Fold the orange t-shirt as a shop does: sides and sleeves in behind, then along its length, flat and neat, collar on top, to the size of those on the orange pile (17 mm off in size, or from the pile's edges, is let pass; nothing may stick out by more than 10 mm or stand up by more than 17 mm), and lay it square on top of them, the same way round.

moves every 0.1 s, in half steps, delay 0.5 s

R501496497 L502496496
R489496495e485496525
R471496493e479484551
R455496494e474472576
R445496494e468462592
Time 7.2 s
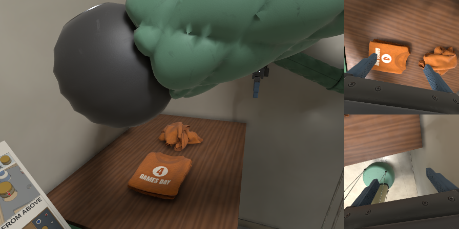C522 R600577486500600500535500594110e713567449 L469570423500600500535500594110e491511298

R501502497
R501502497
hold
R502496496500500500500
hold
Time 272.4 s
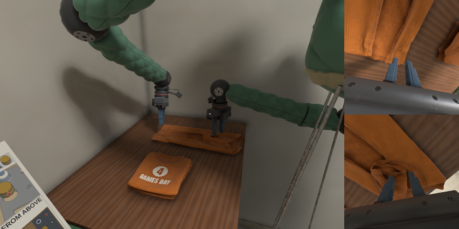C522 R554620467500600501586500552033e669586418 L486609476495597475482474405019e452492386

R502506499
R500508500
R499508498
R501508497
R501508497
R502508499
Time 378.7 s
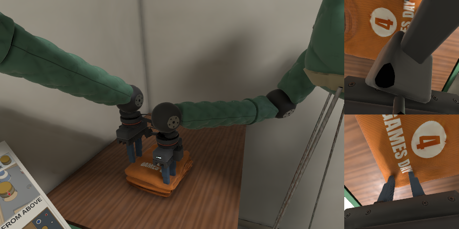C522 R497616384500600500545500589033e609574440 L468606400499600499455498411026e423480306

L518494526492500503496
L520494525492500503500
L518494526495500503496
L518494526493500505500
L519494528493500505500
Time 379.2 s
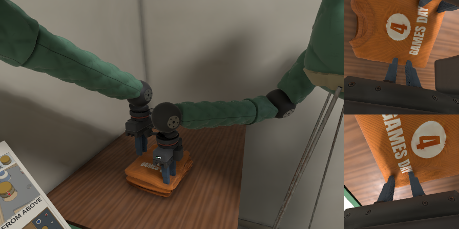C522 R497616384500600500545500589033e609574440 L472605408496600492455491411019e424481319

L519494528493500505500
L518494526492500503496
L518494526492500503500
L518494526493500505495
L520494525493500505500
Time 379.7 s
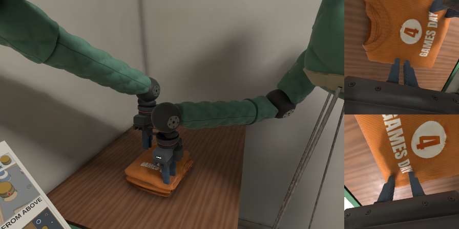C522 R497616384500600500545500589033e609574440 L476604415493599485456484412011e425481331

L519494524495500503500e514502546
L513496515497500502500
hold
hold
hold
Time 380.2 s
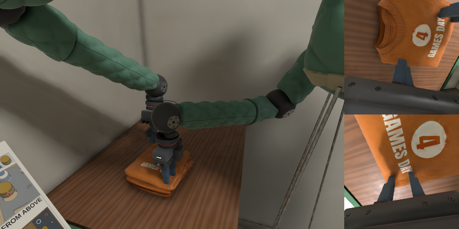C522 R497616384500600500545500589033e609574440 L480604422490597479456477413000e428483344

hold
L506500501507500495500
L508504504513500494500
L508506504517500493500
L509506503516500491500
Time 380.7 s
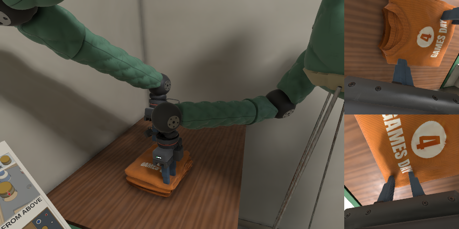C522 R497616384500600500545500589033e609574440 L483603425488597477457474414000e430482350

L509506503516500491500
L511504505516500491500
L509506503517500493500
L509506503515502494500
L507508503
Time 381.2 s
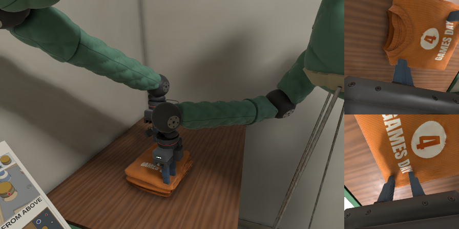C522 R497616384500600500545500589033e609574440 L484605426493599486456484412000e429484345

L505510504503500498500
L506512505
L505512504
L504512502
L501512502
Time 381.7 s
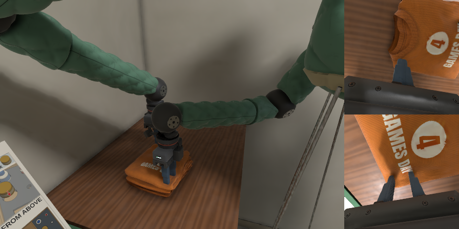C522 R497616384500600500545500589033e609574440 L485607427500600500455500411000e428487337

L502512503
L504510502
L506506501
hold
hold
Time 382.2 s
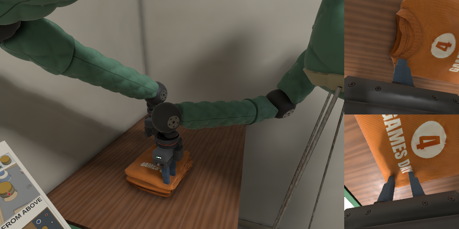C522 R497616384500600500545500589033e609574440 L486611428501600500455501411000e428489337

L502496499
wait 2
L503500501
L503504501
L503506501
L503508501
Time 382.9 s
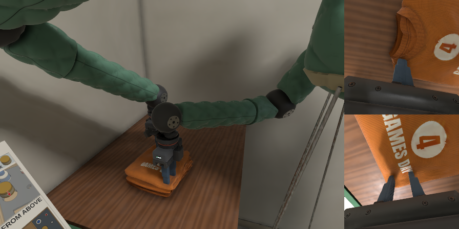C522 R497616384500600500545500589033e609574440 L486613429501600500455501411000e429491338

L502508499
L502508499e503502512
L503508501e505504514
L503508501
L503510498
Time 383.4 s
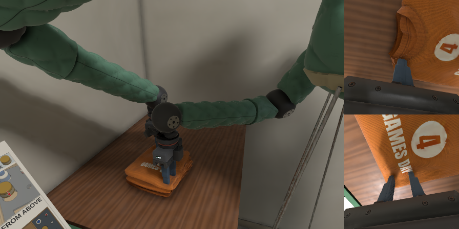C522 R497616384500600500545500589033e609574440 L486614429501600500455501411000e429492338

R503498501 L503498501
L503496501
hold
hold
hold
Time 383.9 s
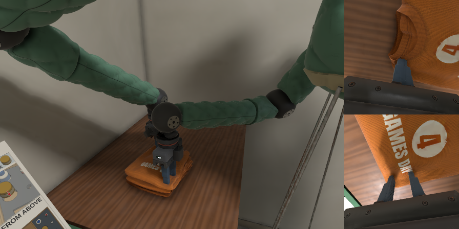C522 R497616384500600500545500589033e609574440 L486617429500600500455501411000e430492340

hold
L503486498
L503474498
L502468499
L503466501
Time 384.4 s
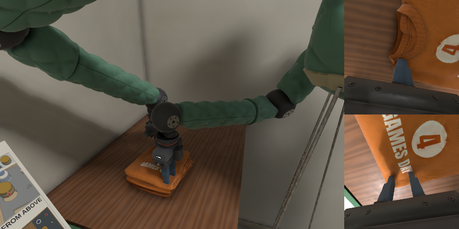C522 R497616384500600500545500589033e609574440 L486616429500600500455500411000e430492340

L504466499
L502468499
L502478499
hold
hold
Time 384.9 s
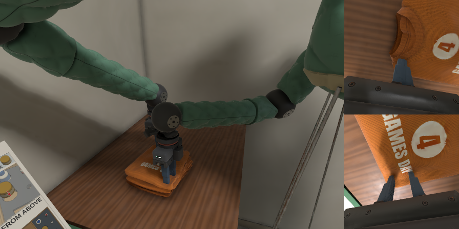C522 R497616384500600500545500589033e609574440 L486612429500600500455501411000e429490338

L503498501
hold
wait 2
L504496499
hold
hold
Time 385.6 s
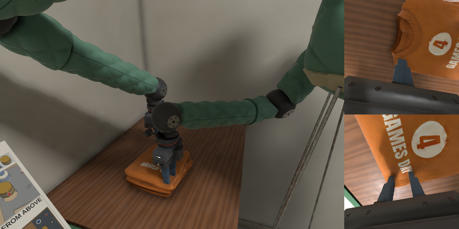C522 R497616384500600500545500589033e609574440 L486607429501600500455501411000e428487337

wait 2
L497498488498500501510
L490498478498500501513
L485498474
L484498472500500500519e494490480
L484498472e494492477
L486498473500500500506e496498476
L486498473e496498476
L485498474499500503507
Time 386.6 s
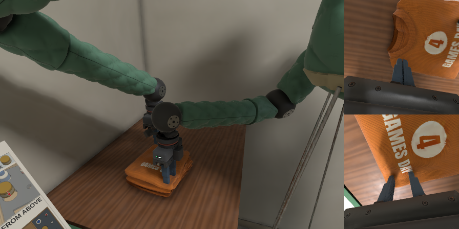C522 R497616384500600500545500589033e609574440 L484607426500600500455500411011e427487335

L486498476
L485498474500500500506
L485498471
L487498475
L493504486
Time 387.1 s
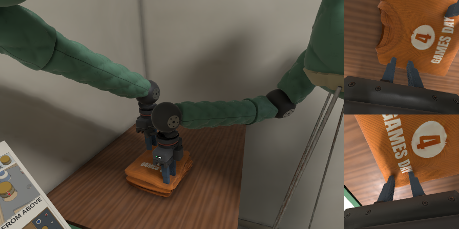C522 R497616384500600500545500589033e609574440 L479607418500600500455500411033e425485328

L499508496
L504512499
L504512499
L503512501
L502512499
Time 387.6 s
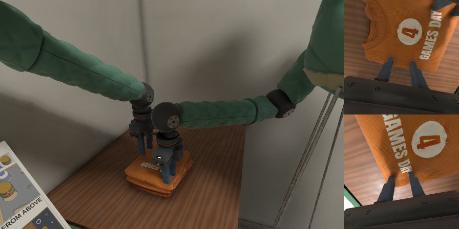C522 R497616384500600500545500589033e609574440 L475607412500600500455500411039e424483320

L502512499
L502510499
L503506501
hold
hold
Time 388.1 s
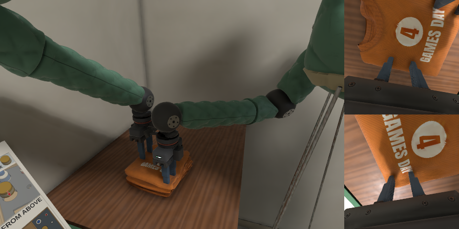C522 R497616384500600500545500589033e609574440 L475611412500600500455500411039e425485320

hold
hold
L503500498
L502504499
L503506501
L503506501
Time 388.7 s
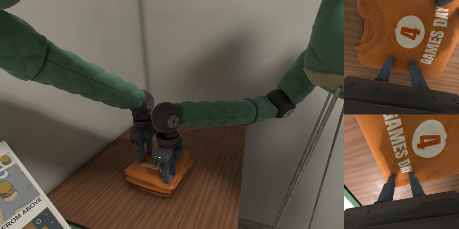C522 R497616384500600500545500589033e609574440 L475613412500600500455500411039e425487321

L503508501
L502508499
L502508499
L503510501
L503512501
R503498501 L502496499
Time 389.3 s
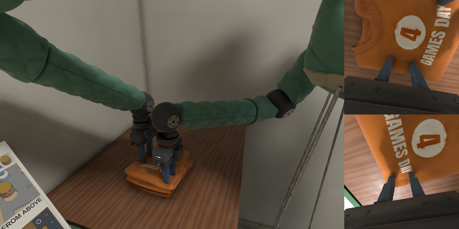C522 R497616384500600500545500589033e609574440 L475615412500600500455500411039e425488321

L502496499
hold
hold
hold
hold
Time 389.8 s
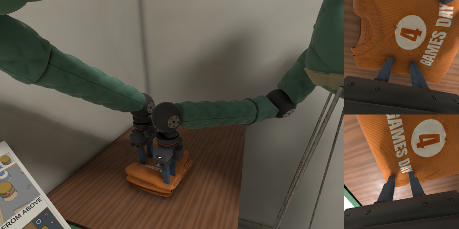C522 R497616384500600500545500589033e609574440 L475616412500600499455500411039e426489322

L504488499
L503474501
L503468501
L502466499
L504466499
L503466501
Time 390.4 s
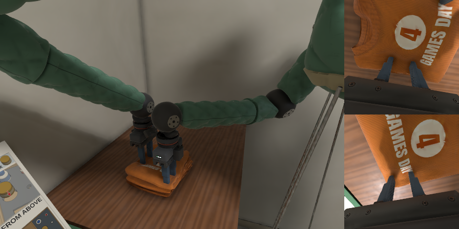C522 R497616384500600500545500589033e609574440 L475616412500600500455500411039e425488321

L503478501
hold
hold
hold
R502490499 L503494505497498502500
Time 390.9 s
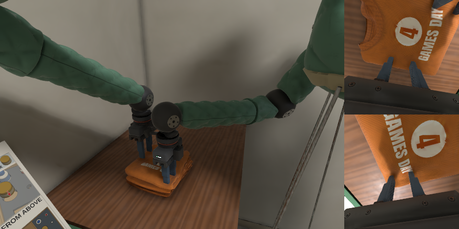C522 R497616384500600500545500589033e609574440 L475609412500600500455500411039e424485319

R502480499 L504490509495498503503
R503476501 L505488514495500503500
R503476501 L505488514493500505506
R503476501 L503488515492498503500
R502476499 L504486517492498503500
R502476499 L502486518492500506500
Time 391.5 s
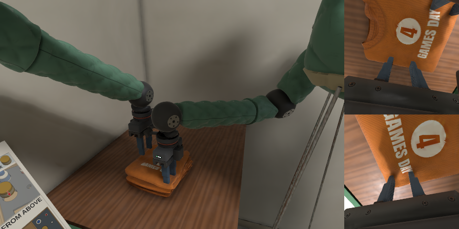C522 R497615384500600500545500589033e609574440 L475606412500600500455500411039e424484319

R500478500 L502486518492500506505
R493484505 L505484518491500504500
R486490507501498502496 L505484521491498504503e507492546
R481494508 L503484522491498504500
R481496508500500500495 L504484519491500504500
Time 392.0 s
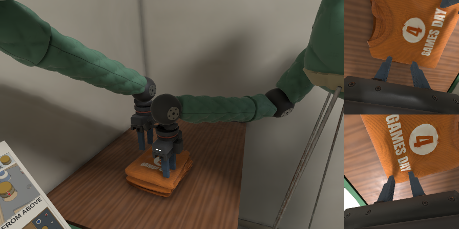C522 R497609384500600500545500589033e608573441 L475603416497600493456492410045e425483326

R481496508 L504484519492500506500
R481496508 L504484519492498506505
R480496509 L504484519491498504500
R478496510498500501497 L505484521491500504500
R478498510 L504484519492500506500
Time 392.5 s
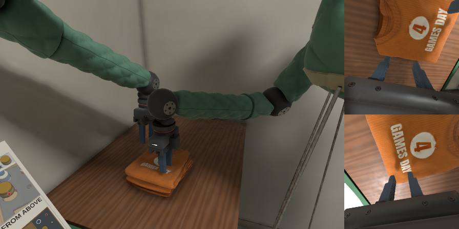C522 R494606385500600501545500590029e605572441 L475600422493598484458483411053e426480337

R479500512 L505484518493498505505
R478498510 L504484517492498503500
R480498509501500502496 L504486517492500503500
R480498509 L504486517493500505500
R478498510e472484505 L503486515493500505503
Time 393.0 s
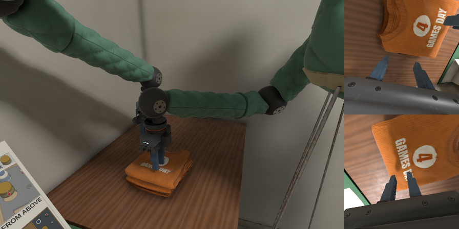C522 R487606388500600500545500589025e600570441 L475596427489596476459474413058e428479346

R478498510500500500500 L503488512492500503500
R480498509 L503490512494500502500
R489498505 L503494508497500502500
R498496501
L503496498
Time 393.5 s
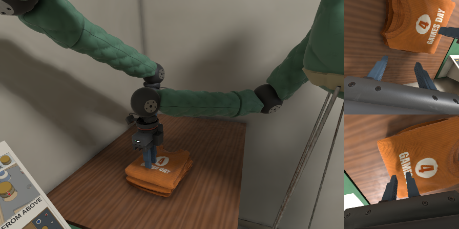C522 R481606391500600500545500589021e596568440 L476593432486594469461466414063e431477354

hold
hold
hold
R503504501
R503510501
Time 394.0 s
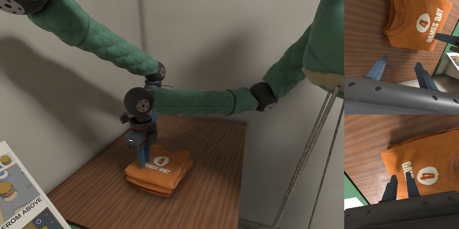C522 R476606393500600500545500589021e592566441 L476592435484592465462462416066e432477358

R504514499
R504514499
R503512501
R503512501
R502512499
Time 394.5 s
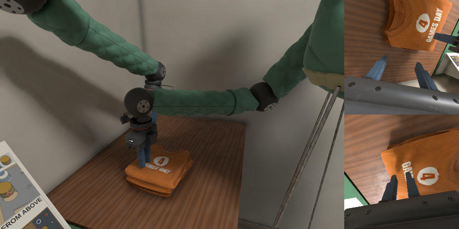C522 R476607393500600500545500589021e592566441 L476592435484593465462462416066e432477358

R502512499500500500497
R503506501
hold
hold
hold
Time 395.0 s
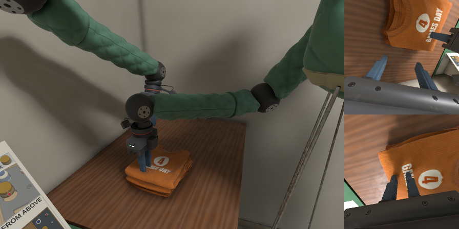C522 R477612393500600500545500589021e593567440 L476591434484593465462462416066e432477358

hold
R503498498500500500503
hold
hold
R503496501500500500497
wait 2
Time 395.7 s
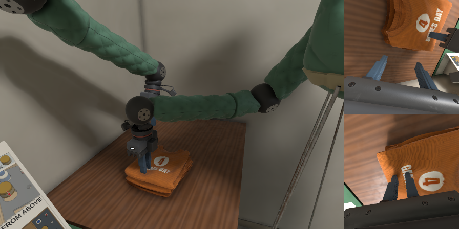C522 R477613393500600500545500589018e594567440 L476592434484593465462462416066e432477358

hold
R503502501
R503506501
R502508499
R502508499500500500503
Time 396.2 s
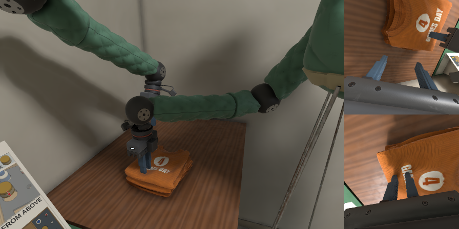C522 R477613393500600500545500589018e593567440 L476592434484593465462462416066e432477358

R502508499
R502508499
R504508499501500502497
R504510499
R504512499
R504516499
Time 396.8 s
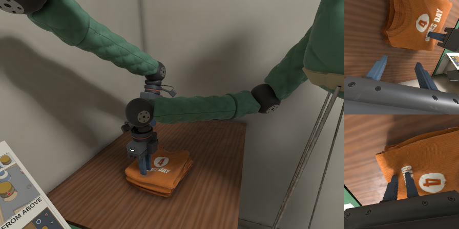C522 R477615393500600500545500589018e594568439 L476591434484593465462462416066e432477358

R503498501
hold
R502502499500500500503
hold
hold
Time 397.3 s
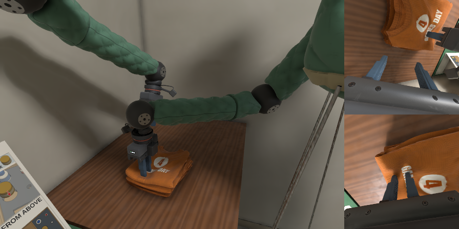C522 R476616393500600501545499589018e594568439 L476591434484593465462462416066e432477358

hold
R504486499497500499497
R504474499
R502468499
R502470499
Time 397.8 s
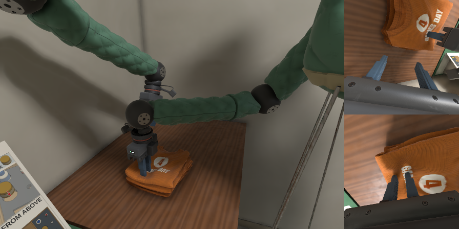C522 R476616393500600501545499589020e594568439 L476592435484593465462462416066e432477358

R504478499
hold
R503496501500500500503
hold
hold
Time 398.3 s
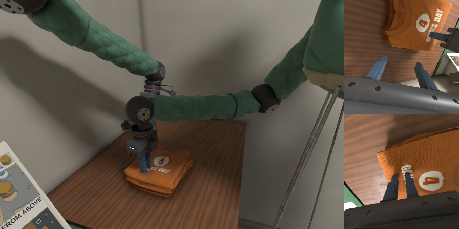C522 R476612393500600500545500589017e593567439 L476592435484593465462462416066e432477358

hold
hold
R510492500498500501503
R518488505497500502508
R523484509495500503500
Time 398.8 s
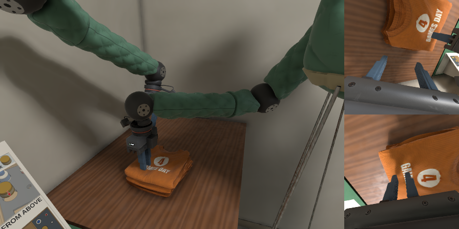C522 R477610393500600500545500589020e593567440 L476591434484593465462462416066e432477358

R526482509493498505505
R526482506492498503500
R529482507492498503506
R530480509493500505500
R531478510493500505507
